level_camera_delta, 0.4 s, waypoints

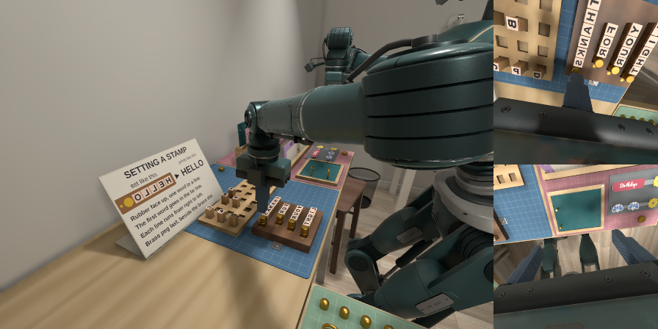R 273 156 791, 0 100 0, 38 0 92, 110. L 34 312 466, 0 100 1, 88 0 -47, 0. Base. Camera 387, 0 40 91, 100 1 0

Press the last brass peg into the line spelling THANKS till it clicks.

R500500500500500500500 L448468478517466498501 B499500500
